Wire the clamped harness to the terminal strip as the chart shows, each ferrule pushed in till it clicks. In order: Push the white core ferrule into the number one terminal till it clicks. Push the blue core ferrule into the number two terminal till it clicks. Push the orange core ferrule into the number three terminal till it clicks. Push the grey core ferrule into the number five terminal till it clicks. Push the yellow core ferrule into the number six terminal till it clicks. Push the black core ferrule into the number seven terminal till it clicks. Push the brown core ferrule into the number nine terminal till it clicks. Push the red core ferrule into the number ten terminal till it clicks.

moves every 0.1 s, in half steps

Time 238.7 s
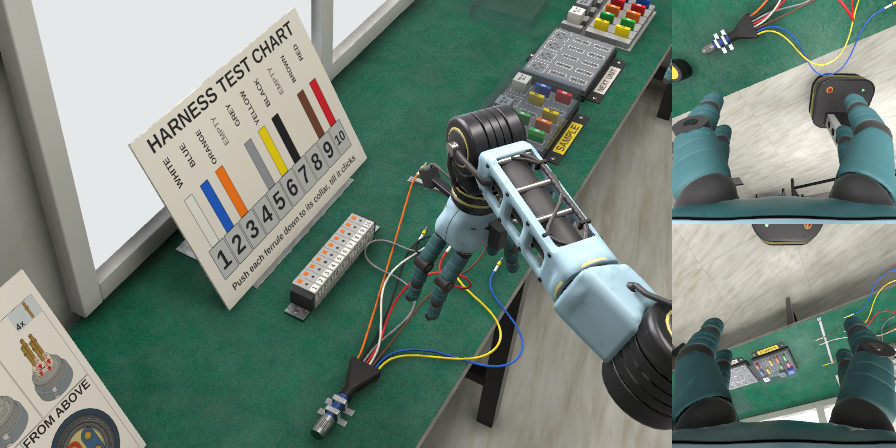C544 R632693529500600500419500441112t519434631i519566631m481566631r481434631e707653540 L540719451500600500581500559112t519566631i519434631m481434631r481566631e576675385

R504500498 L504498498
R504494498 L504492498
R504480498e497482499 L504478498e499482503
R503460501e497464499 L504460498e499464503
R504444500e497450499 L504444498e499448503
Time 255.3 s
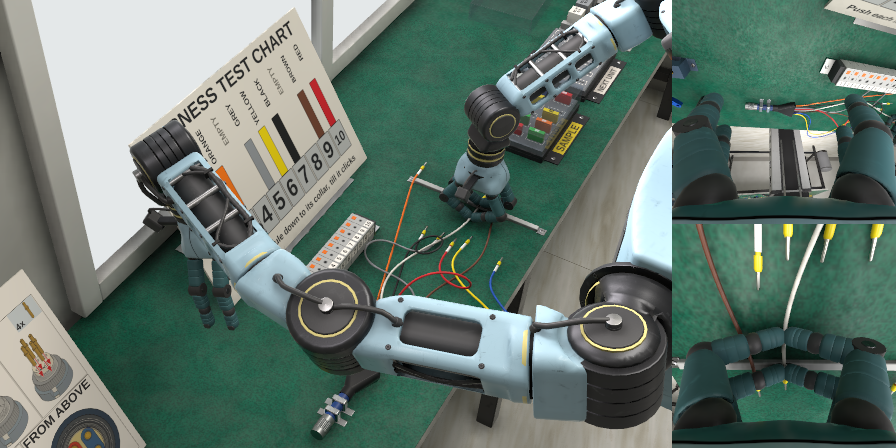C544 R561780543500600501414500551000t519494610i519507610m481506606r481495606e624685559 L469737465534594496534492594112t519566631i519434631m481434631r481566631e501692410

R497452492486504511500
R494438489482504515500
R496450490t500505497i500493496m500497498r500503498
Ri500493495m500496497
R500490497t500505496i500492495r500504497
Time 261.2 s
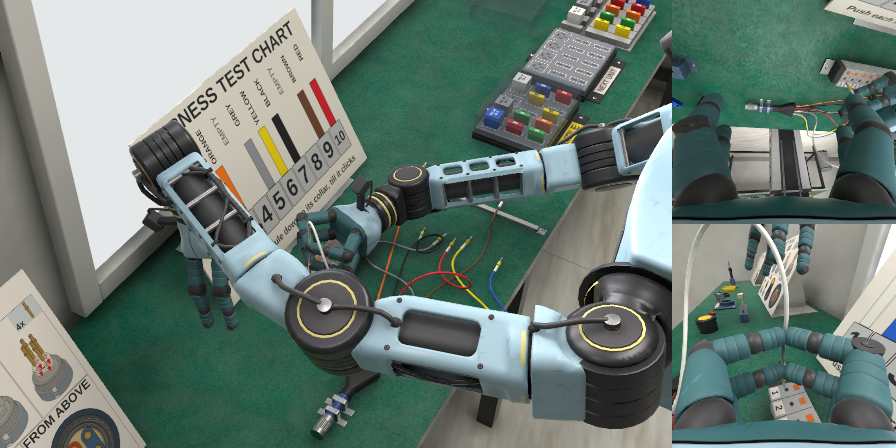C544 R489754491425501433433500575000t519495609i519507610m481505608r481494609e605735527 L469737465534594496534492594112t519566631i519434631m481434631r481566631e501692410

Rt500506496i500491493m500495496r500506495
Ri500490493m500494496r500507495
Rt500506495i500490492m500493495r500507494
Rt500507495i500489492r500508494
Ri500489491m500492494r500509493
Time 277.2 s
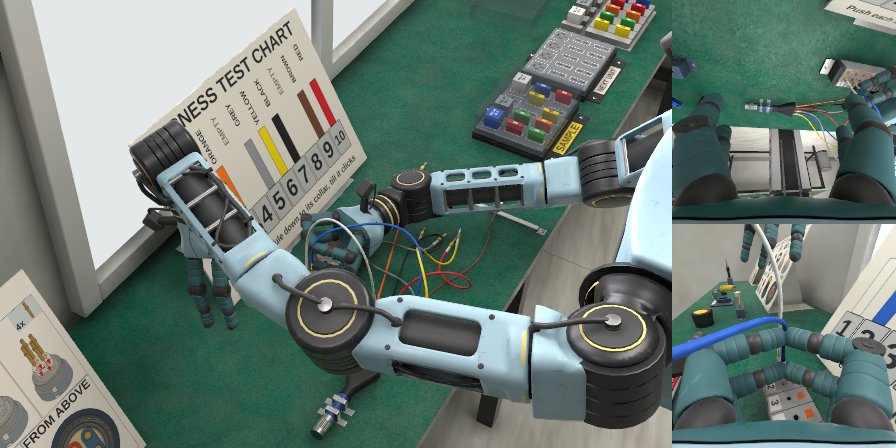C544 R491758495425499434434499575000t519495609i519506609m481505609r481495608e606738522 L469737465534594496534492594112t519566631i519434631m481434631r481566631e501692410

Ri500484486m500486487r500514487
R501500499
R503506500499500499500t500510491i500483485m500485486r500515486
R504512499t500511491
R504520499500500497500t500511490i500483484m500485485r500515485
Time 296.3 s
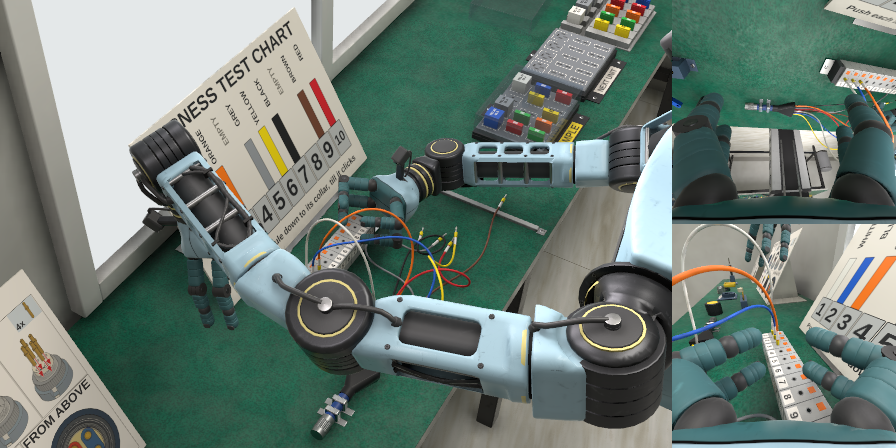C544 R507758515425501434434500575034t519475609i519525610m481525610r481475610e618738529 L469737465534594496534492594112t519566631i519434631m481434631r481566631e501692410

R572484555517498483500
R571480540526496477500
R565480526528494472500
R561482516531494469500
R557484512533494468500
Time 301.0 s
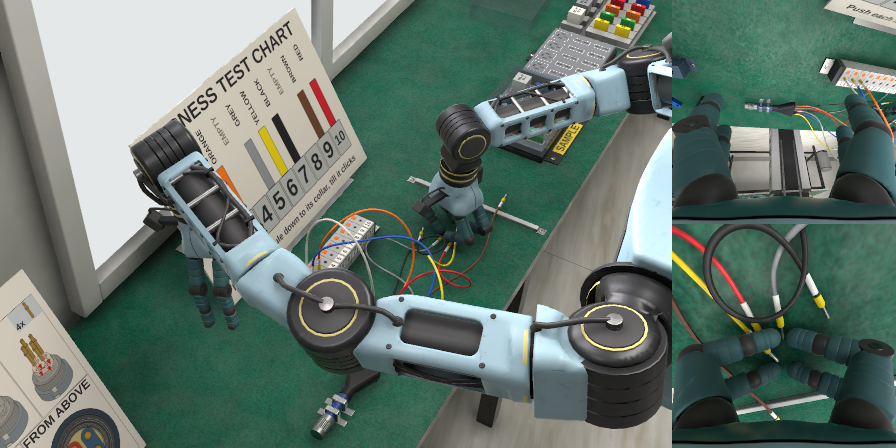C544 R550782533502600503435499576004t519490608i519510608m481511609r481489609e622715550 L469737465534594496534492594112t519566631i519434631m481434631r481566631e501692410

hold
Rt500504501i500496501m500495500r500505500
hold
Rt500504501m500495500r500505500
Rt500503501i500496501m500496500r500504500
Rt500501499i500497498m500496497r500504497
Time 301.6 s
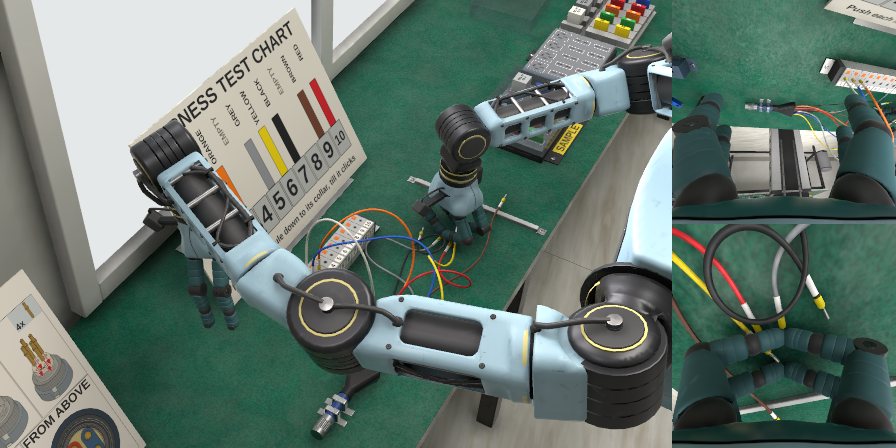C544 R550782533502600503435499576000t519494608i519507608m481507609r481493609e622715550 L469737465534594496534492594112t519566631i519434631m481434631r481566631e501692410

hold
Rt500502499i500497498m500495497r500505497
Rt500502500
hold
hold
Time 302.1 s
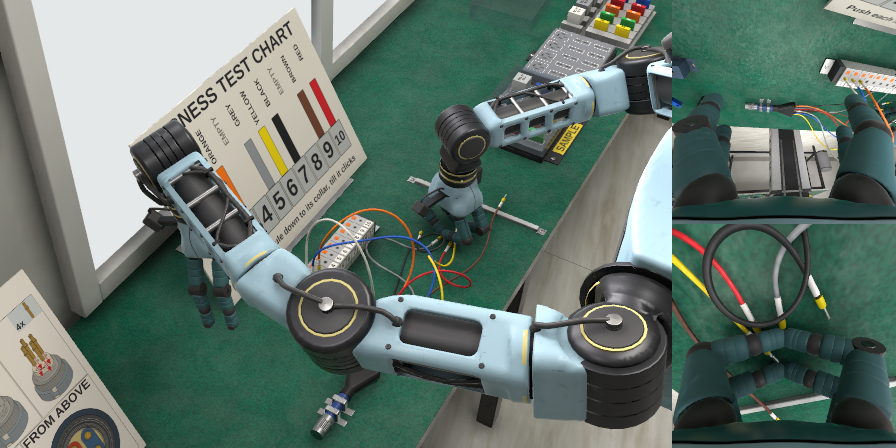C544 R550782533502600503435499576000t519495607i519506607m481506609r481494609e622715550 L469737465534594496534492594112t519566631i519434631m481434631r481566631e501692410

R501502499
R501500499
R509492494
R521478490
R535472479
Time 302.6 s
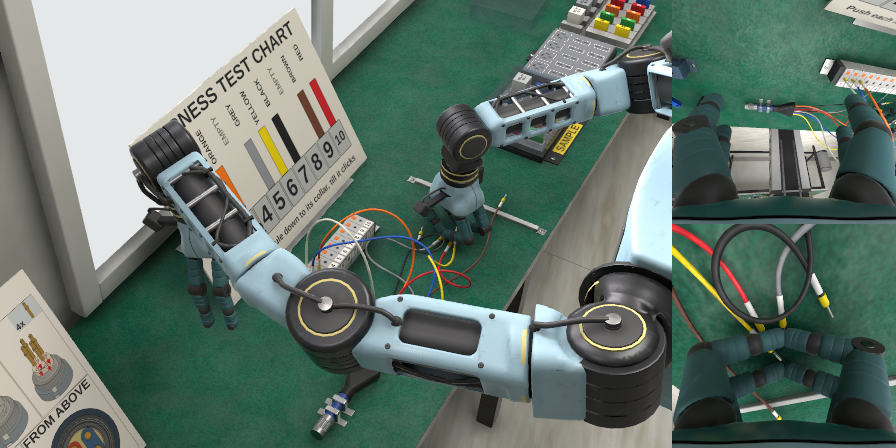C544 R551781532502600503435499576000t519495608i519505608m481506609r481494609e623715550 L469737465534594496534492594112t519566631i519434631m481434631r481566631e501692410

R551474466i500497498m500495496r500505496
R561482456t500502499i500496498m500494496r500506496
R568488449i500496497m500493495
R571492444499502499500t500503498i500495497r500507495
R572496442i500494496m500492495r500508495e538486504
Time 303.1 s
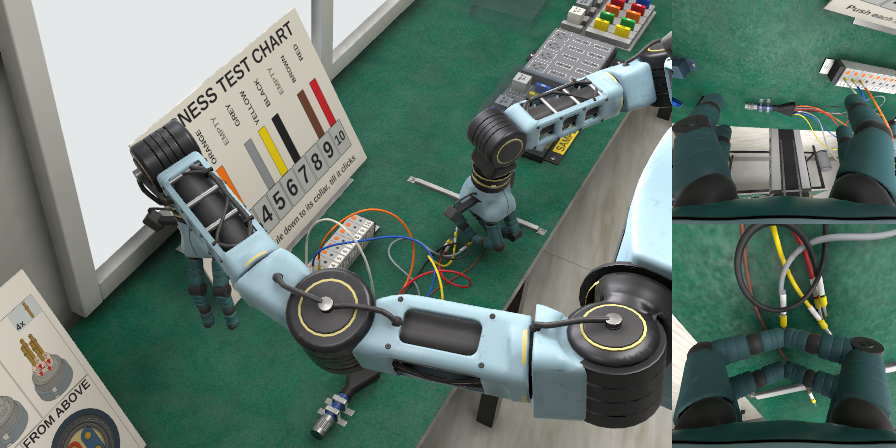C544 R562777524502600503435499576000t519495608i519505608m481505609r481494609e631712552 L469737465534594496534492594112t519566631i519434631m481434631r481566631e501692410

R565508449t500504497m500492494r500508494
R551526461i500493495m500491494r500509494
R533532473t500505496i500493494m500491493r500509493
R517524486
Ri500492493m500490492r500510492
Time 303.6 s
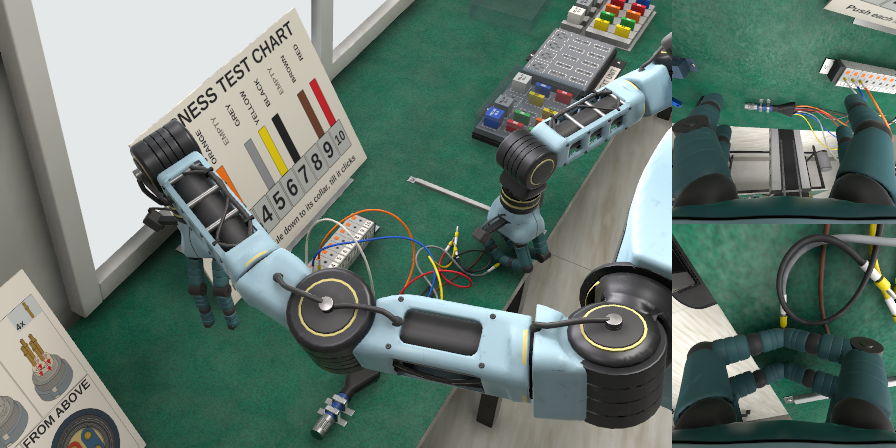C544 R572781517503600503436500576000t519495608i519505608m481505609r481495609e636712551 L469737465534594496534492594112t519566631i519434631m481434631r481566631e501692410

hold
Rt500506495i500491493m500489491r500511491
hold
Rt500507495i500490492m500488490r500512490
Rt500507494i500489491m500487489r500513489
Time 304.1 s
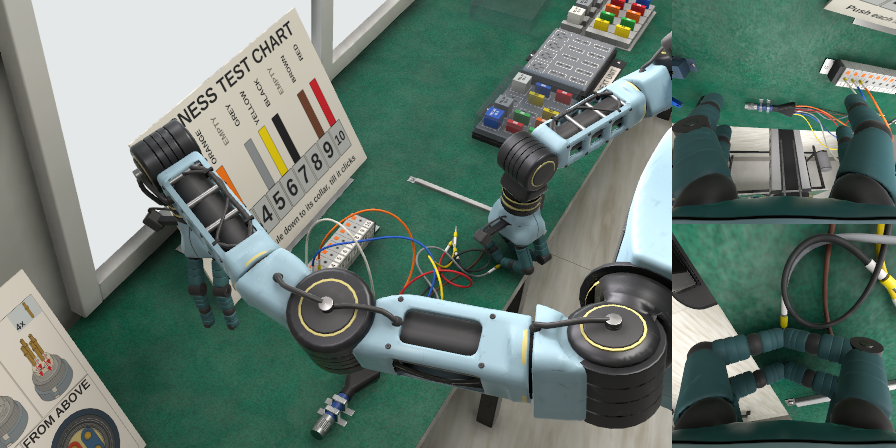C544 R572781517502600502436500576000t519495608i519505608m481505609r481495609e637712551 L469737465534594496534492594112t519566631i519434631m481434631r481566631e501692410

hold
R499496501t500508494i500488490m500486488r500514488
R489480508
R476466518t500509493i500487489m500485487r500515487
R460462525501498499500
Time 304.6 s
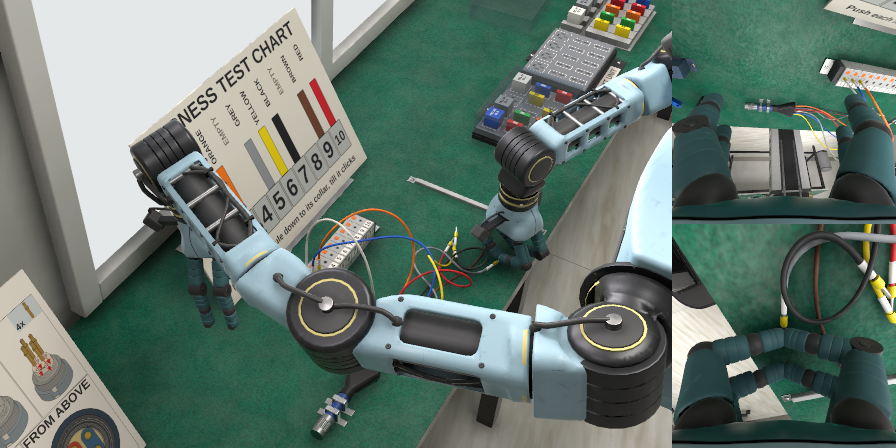C544 R570779518503600502435500576000t519495608i519505608m481505609r481495609e636711552 L469737465534594496534492594112t519566631i519434631m481434631r481566631e501692410

R449466531501496499500t500509492i500486487m500485486r500515486
R439472535m500484485r500516485
R438476534500494500500
R438478525501492501500t500510491i500485486m500483484r500517484
R442476510501490501500
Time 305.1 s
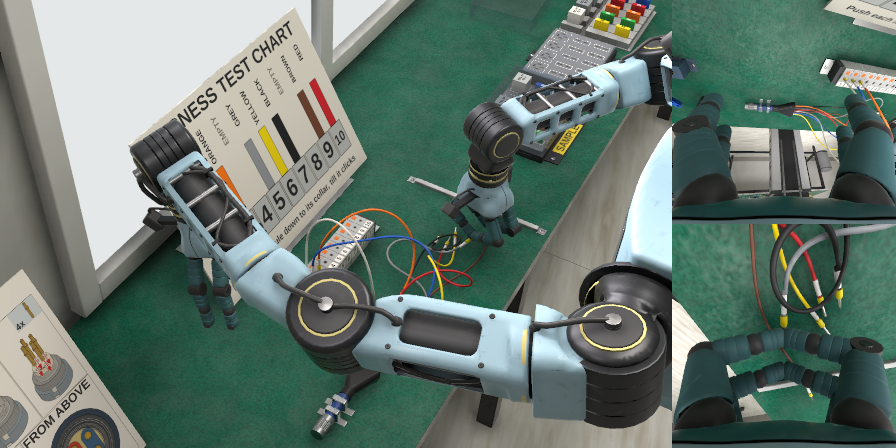C544 R559773525504600503433500574000t519496608i519504608m481505609r481495609e628712552 L469737465534594496534492594112t519566631i519434631m481434631r481566631e501692410

R451474484501488501500t500511490i500484484m500483483r500517483
R461472463501486501500
R466472449501486501500t500511489i500483483m500482481r500518481
R473474448500486500500
R483482463
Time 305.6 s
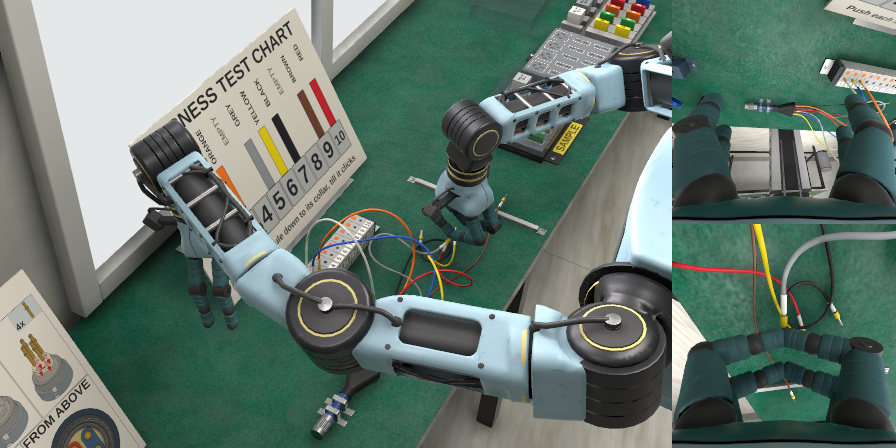C544 R550768519503600504427500568000t519496608i519504608m481505609r481495608e618714550 L469737465534594496534492594112t519566631i519434631m481434631r481566631e501692410

Rt500512488i500482481m500481480r500519480
R499496493499498501500
Ri500481480m500480479r500520479
Rt500513487m500480478r500520478
hold
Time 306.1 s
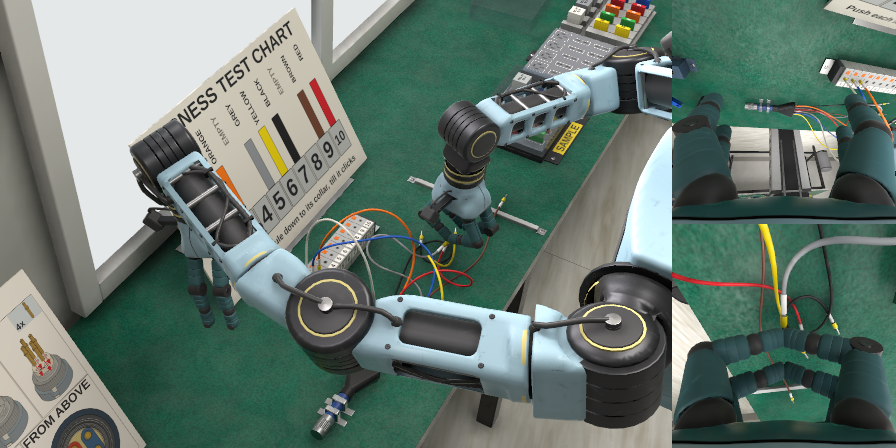C544 R549767516502600503425500566000t519496608i519504608m481504609r481495608e616715549 L469737465534594496534492594112t519566631i519434631m481434631r481566631e501692410

Rt500514486i500481478m500479477r500521477
hold
Ri500480477m500479476r500521476
R521502499500504500500
R547506499500508500500
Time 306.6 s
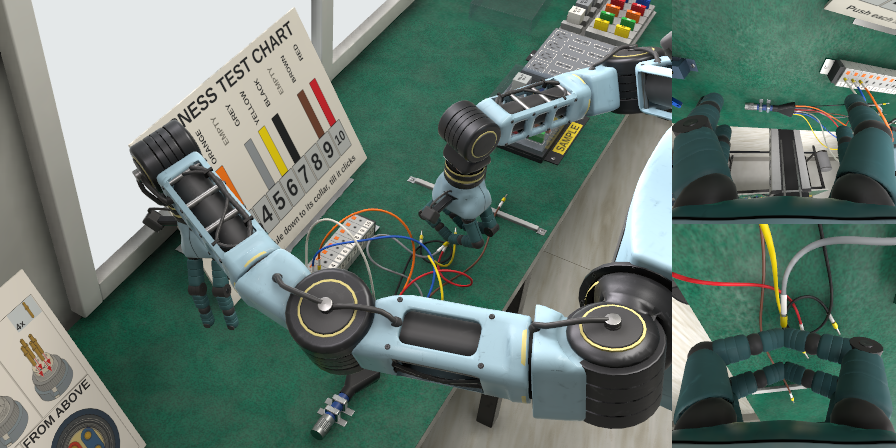C544 R549767516502600503425500566000t519496608i519504608m481504608r481496608e616715549 L469737465534594496534492594112t519566631i519434631m481434631r481566631e501692410

R569510499500510500500e558484516
R581510499500512500500
R583518499500512500500
R578526499500514500500
R566538499500512500500
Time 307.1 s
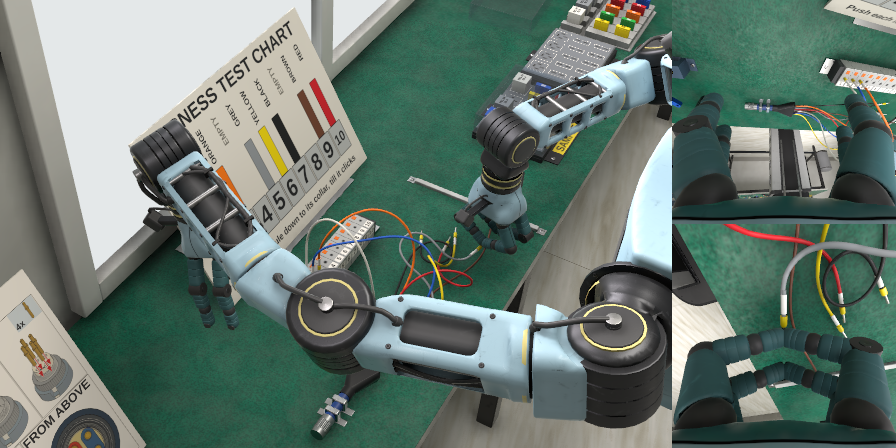C544 R564770516502600503431499572000t519496608i519504608m481504608r481496608e630711552 L469737465534594496534492594112t519566631i519434631m481434631r481566631e501692410

R555548499500512500500
R540554500499510499500
R525552500
R511538500
hold
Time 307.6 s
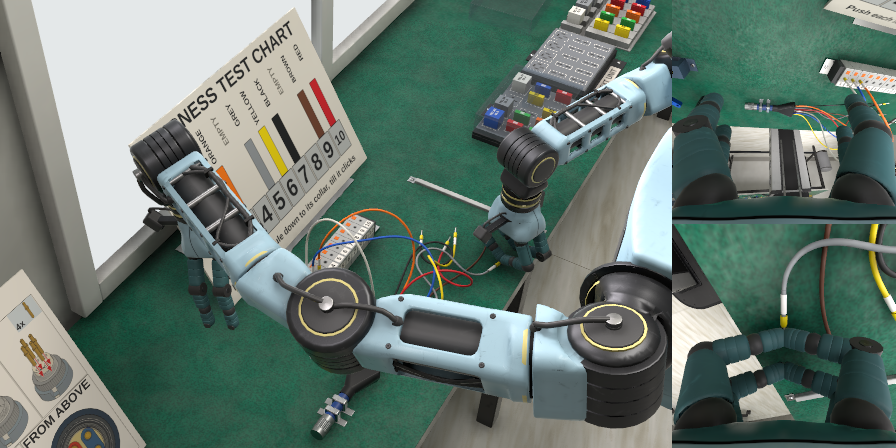C544 R572780517503600502436500577000t519496608i519504608m481504608r481496608e636712551 L469737465534594496534492594112t519566631i519434631m481434631r481566631e501692410

hold
hold
Rt500513487i500481479m500480478r500520478
Rt500506495i500490492m500489492r500510492
Rt500499500i500501500m500501500r500499500
Rt500497500i500503500m500503500r500497500
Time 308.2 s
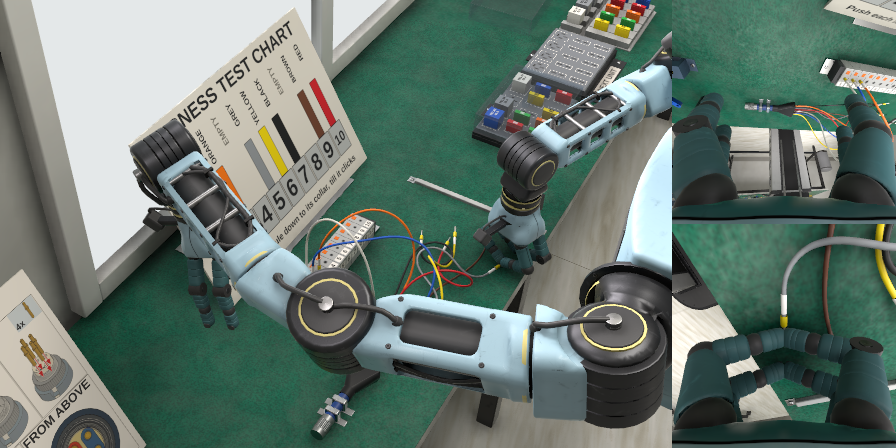C544 R572781517502600502436500577000t519495608i519505608m481505609r481494609e637712551 L469737465534594496534492594112t519566631i519434631m481434631r481566631e501692410

Rt500495500i500505500m500504499r500496499
Rt500489500i500512500m500510499r500490499
Rt500491501i500510501m500509500r500491500
Rt500494501
hold
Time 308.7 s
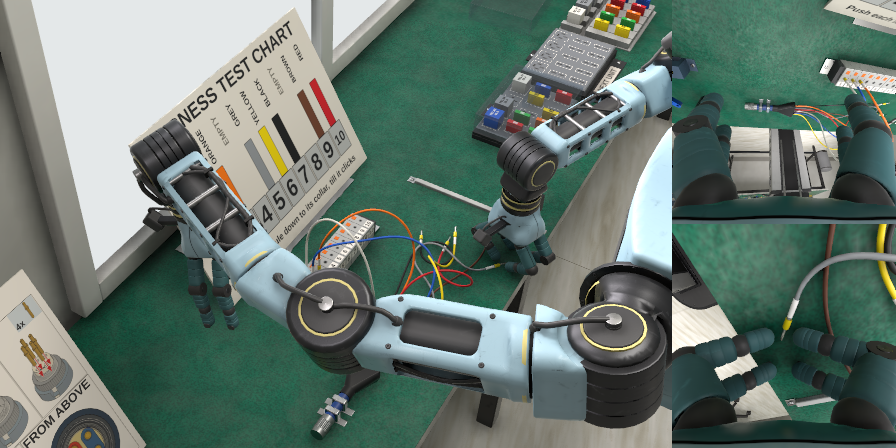C544 R572781517503600502436500577015t519484609i519516609m481516609r481484609e637712551 L469737465534594496534492594112t519566631i519434631m481434631r481566631e501692410

hold
Rm500501500
Rt500499500
R501498499
R501478499500500503500
R500450497499500504500
R496434493491500511500
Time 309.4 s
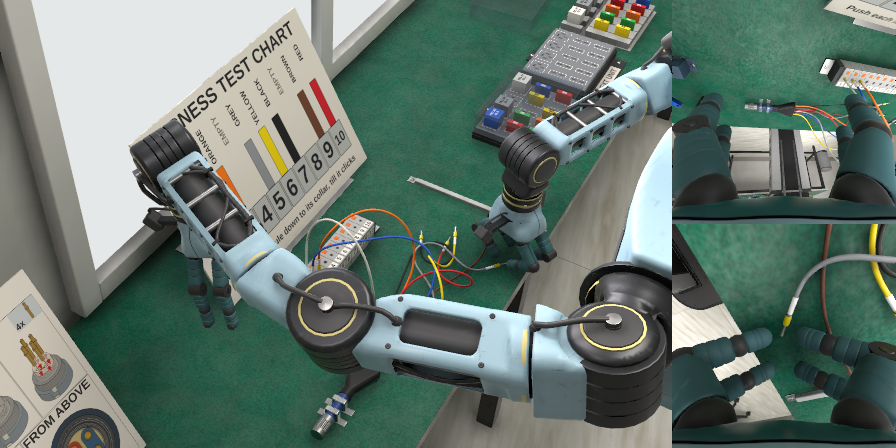C544 R572780517502600502436500576018t519483609i519517609m481517609r481483609e637711552 L469737465534594496534492594112t519566631i519434631m481434631r481566631e501692410

R492434489482500521500
R486450486474500531500
R486470486470500535500
R486488486469500537500
R487500487469500537500
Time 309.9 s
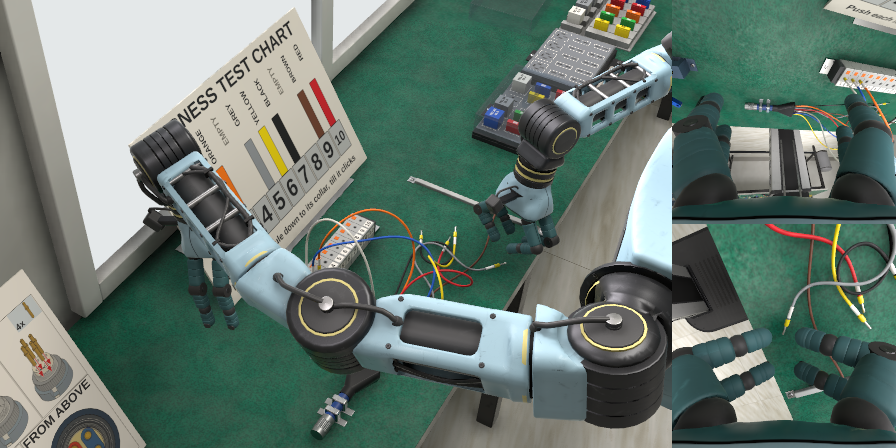C544 R569769514483597486436500577018t519483609i519517609m481517609r481483609e647701553 L469737465534594496534492594112t519566631i519434631m481434631r481566631e501692410

R492502491474502531500
R496502496
hold
hold
hold
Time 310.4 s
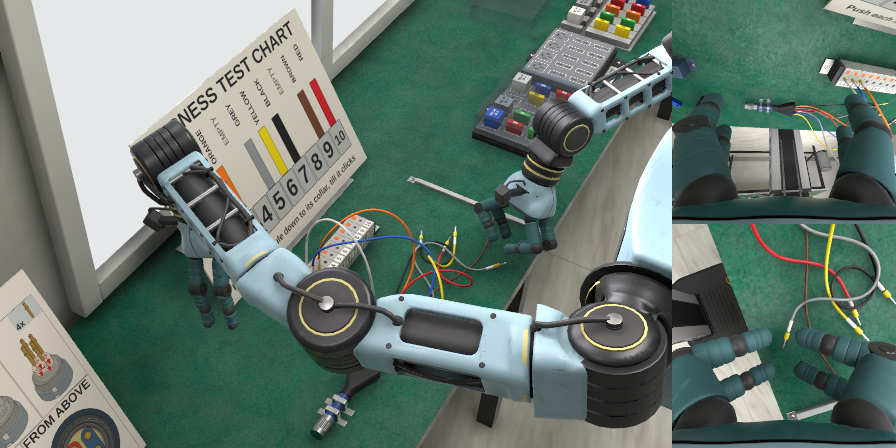C544 R567770513470592475436500577018t519483609i519517609m481517609r481483609e652696553 L469737465534594496534492594112t519566631i519434631m481434631r481566631e501692410

hold
R493506496504512493500m500499500
R486510494506526486500t500504497i500494496m500493496r500507496
R479514493510536482500t500504500i500497500m500497500r500503500
R477516494510540479500t500505498i500492496m500493496r500507496
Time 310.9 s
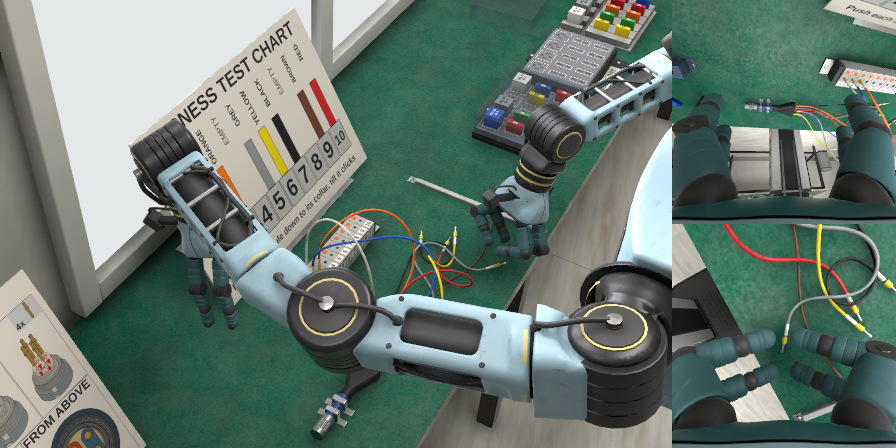C544 R565772512474595482447502585011t519486608i519513608m481513608r481487608e649701553 L469737465534594496534492594112t519566631i519434631m481434631r481566631e501692410

R479516493511542477500t500501502i500500502m500500502r500500502
R479516493511542477500r500499502
R479518493513542479500
R479520493511540480500e436548487
R480526494509532483500m500501500
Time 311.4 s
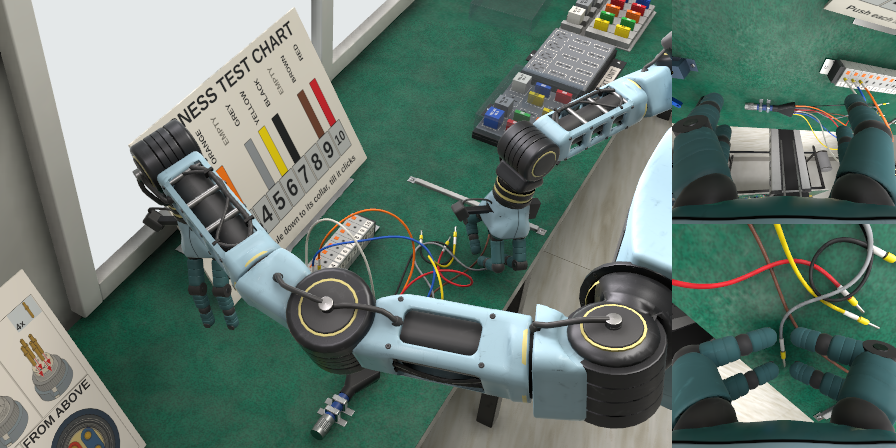C544 R561776512486599495474501597010t519487609i519513609m481513609r481487609e637713551 L469737465534594496534492594112t519566631i519434631m481434631r481566631e501692410

R482530493506522489500
R487534493
R490530493
R494520494
hold
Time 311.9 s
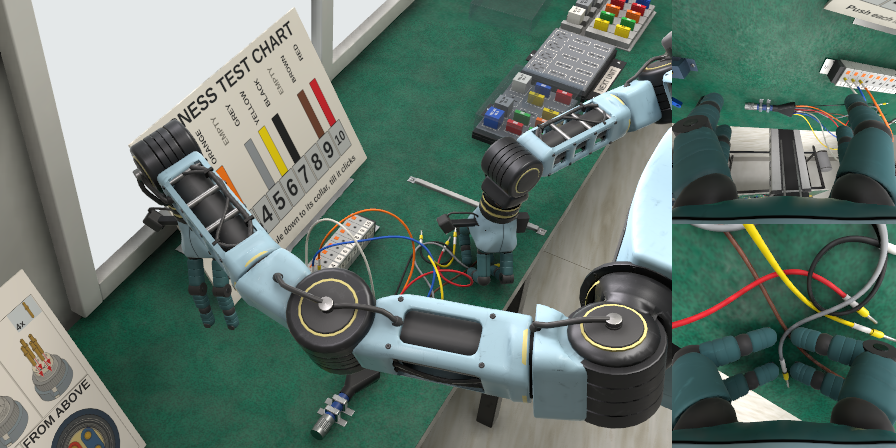C544 R559781511489599498481500598010t519487609i519513609m481513608r481487608e631718548 L469737465534594496534492594112t519566631i519434631m481434631r481566631e501691410

Rr500499501
hold
Rm500500502
hold
Rt500505500i500495500m500496502r500503502
hold
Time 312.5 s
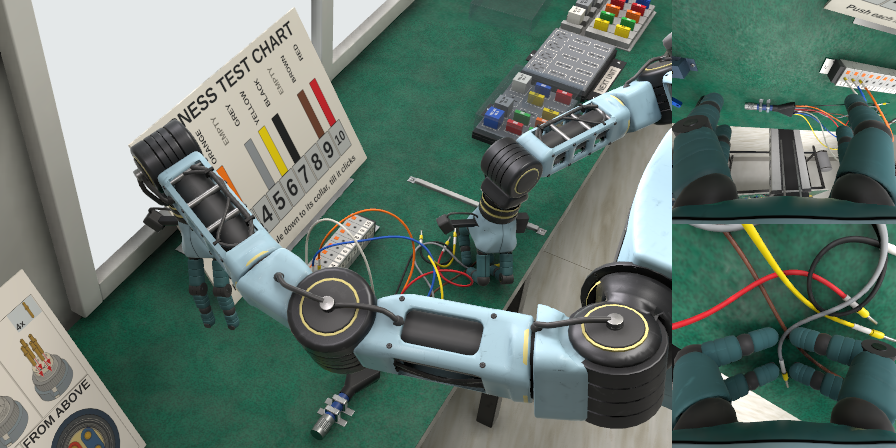C544 R559781511490599498481500598006t519489609i519511609m481512608r481488608e631718548 L469737465534594496534492594112t519566631i519434631m481434631r481566631e501691410

Rt500505500i500495500m500496501r500504501
R501506499t500505500i500495500m500496501r500504501
Rt500505500i500495500m500496501r500504501
Rt500505499i500495499m500496501r500504501
Rt500506499i500494499m500499501r500504501
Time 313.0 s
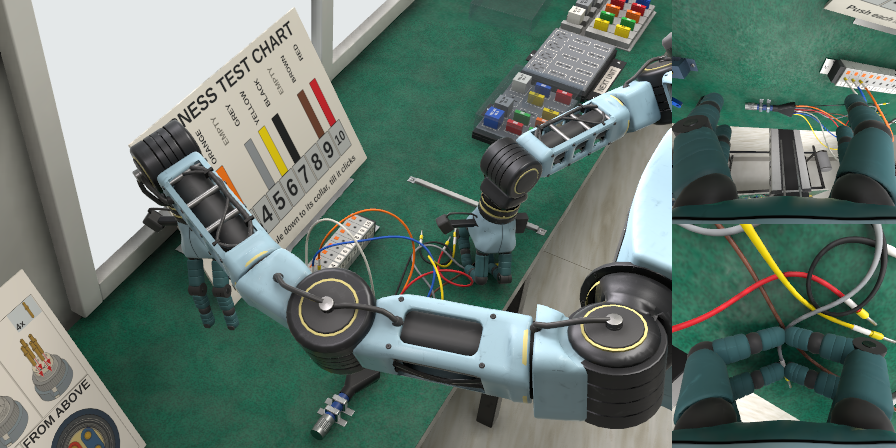C544 R558781511489599498481500598000t519494611i519507610m481507608r481493608e631718548 L469737465534594496534492594112t519566631i519434631m481434631r481566631e501691410

Rt500504497i500494496m500497499r500503499
R501506499500500500500t500504496m500496498r500503498
Rt500504496i500493495
hold
hold
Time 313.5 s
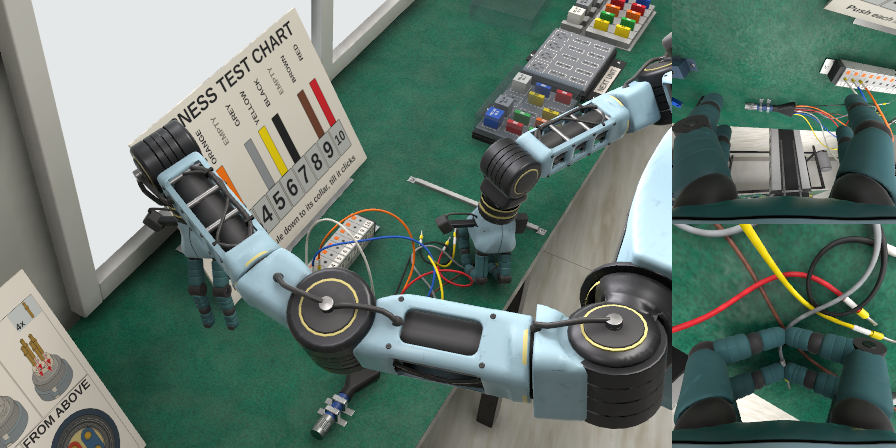C544 R558781511489599498481500598000t519495610i519507610m481506607r481493608e631718548 L469737465534594496534492594112t519566631i519434631m481434631r481566631e501691410

hold
R501500499
R500482497497498506500
R497452492493494516500
R493424487489492525500t500505497r500504498
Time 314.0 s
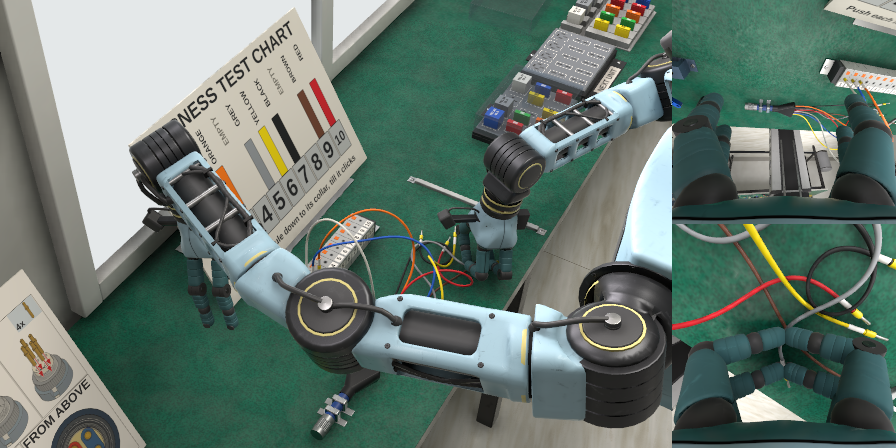C544 R558777510485599496480501598000t519495610i519507610m481506608r481493608e632717549 L469737465534594496534492594112t519566631i519434631m481434631r481566631e501692410

R490408484486490528500i500492496m500496498
R492420486487492524500t500505496i500492495m500496497r500505497
R493448490493494516500t500506495i500491494
Rm500495496r500506495
Ri500490493m500494496r500507495
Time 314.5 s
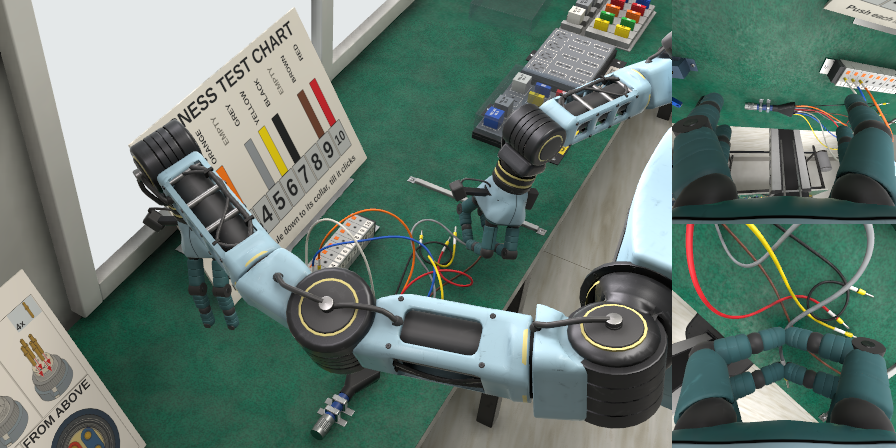C544 R556765508473596489475504597000t519495610i519507610m481506608r481494608e637711552 L469737465534594496534492594112t519566631i519434631m481434631r481566631e501691410

R501496499t500507495
R501498499499500501500t500507494i500489492m500493495r500508494
Ri500489491m500492494
Rt500508494i500488491
Rt500508493i500488490m500491493r500509493
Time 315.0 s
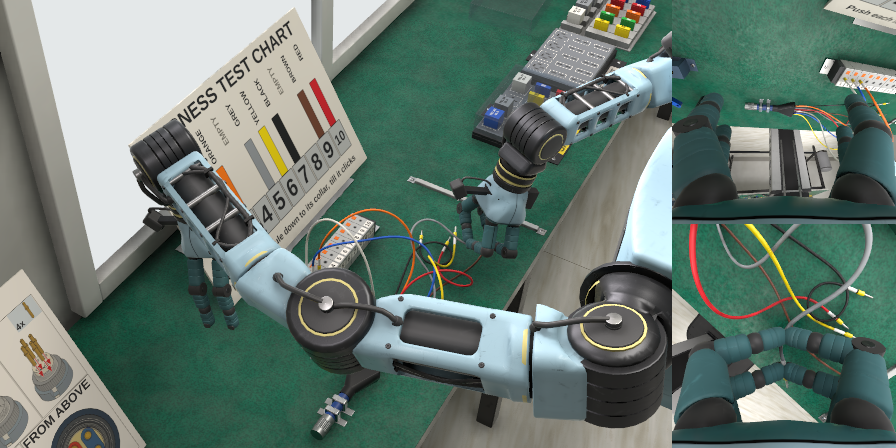C544 R556765508472595488475505597000t519495610i519507610m481505608r481494608e638711552 L469737465534594496534492594112t519566631i519434631m481434631r481566631e501691410

Ri500487490r500510492
Rt500509492i500487489m500490492
Ri500486488r500511491
hold
hold
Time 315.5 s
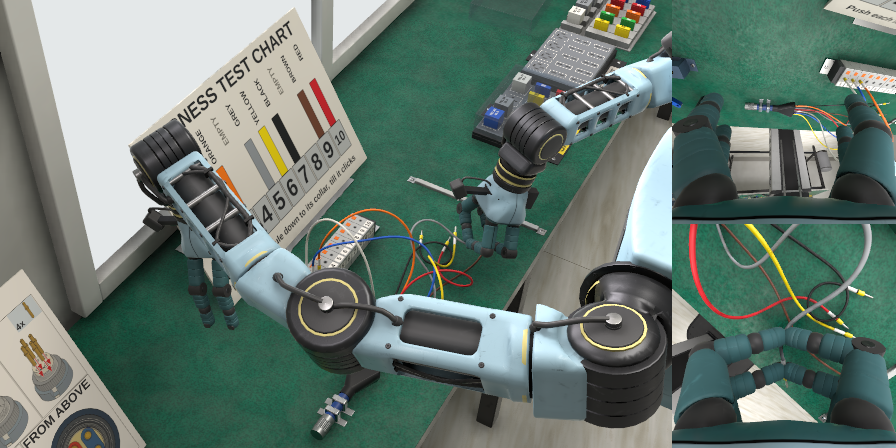C544 R556765508472595488475505597000t519495610i519507610m481505608r481494608e638711552 L469737465534594496534492594112t519566631i519434631m481434631r481566631e501691410

Rm500490491
hold
hold
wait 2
R476486515494496511500
R449474531489492525500
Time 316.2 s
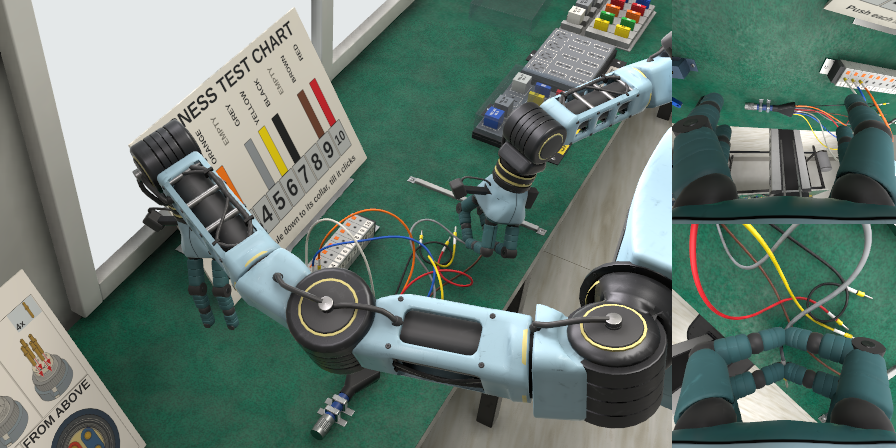C544 R555765509471595487475505597000t519495610i519507610m481505608r481494608e638710552 L469737465534594496534492594112t519566631i519434631m481434631r481566631e501691410

R429464545483488537500
R423460548481486541500t500510491i500485487m500488490r500512490
R422460546480486542500t500512489i500483484m500486487r500514487
R423464542480486542500t500513488i500481482m500484485r500516485
R425468538479488544500t500513487i500480480m500483483r500517483e499498501
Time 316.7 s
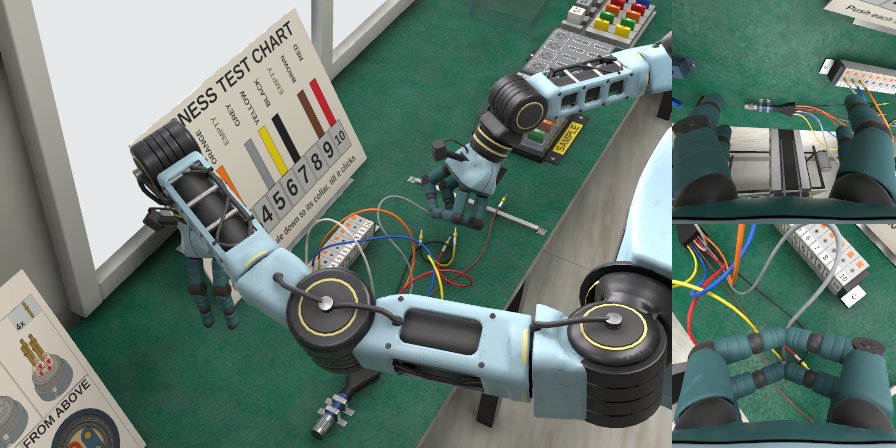C544 R540758517451582472464510593000t519496609i519506610m481505608r481494608e640707553 L469737465534594496534492594112t519566631i519434631m481434631r481566631e501691410

R428472532480488545500t500514487
R431476527480488545500i500479479m500483482r500518482
R433478521481488544500t500514486
R435482514481488544500i500479478m500482481r500518481
R436486510481490544500i500478477
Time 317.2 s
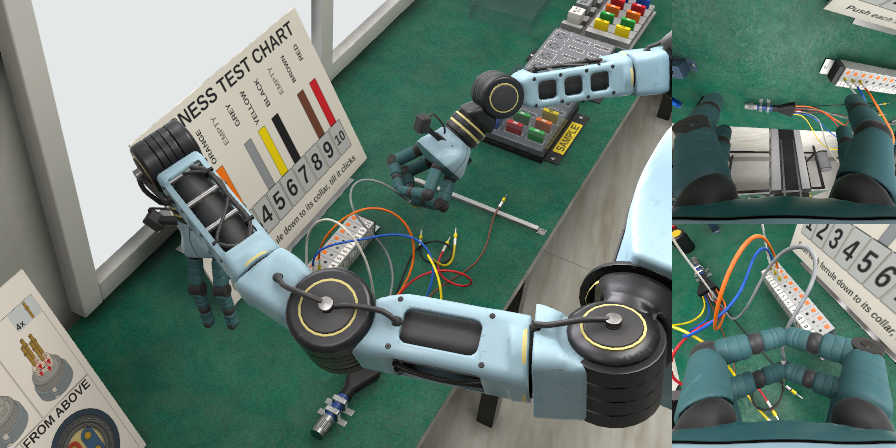C544 R525752522433560456452510587000t519496609i519506610m481505608r481495608e638711552 L469737465534594496534492594112t519566631i519434631m481434631r481566631e501692410

R439490501479490544500t500515486m500481480r500519480
R443494494479488544500t500515485i500478476m500481479r500519479
R445498484479488544500i500477475
R449502474480488542500t500515484i500477474m500480478r500520478
R452506463480488542500t500515485i500478476m500481479r500519479
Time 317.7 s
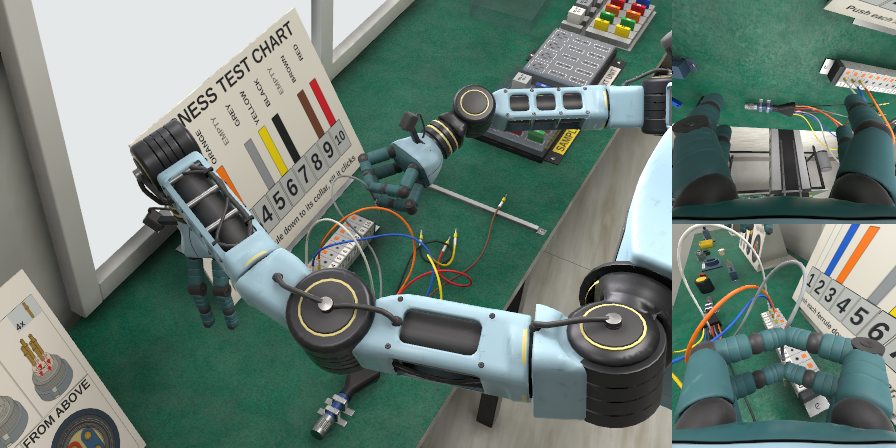C544 R513751520424531443442507581000t519496609i519506610m481505608r481495608e630725544 L469737465534594496534492594112t519566631i519434631m481434631r481566631e501692410

R452508455480490542500t500514486i500479478m500482481r500518481
R452514449483490540500t500512490i500482483m500485486r500515486
R451518447484492532500t500509492i500485487m500489490r500512490
R454520450489494525500t500509493i500486489m500490491r500510491
R459520456491496517500t500509492i500485487m500489490r500512490
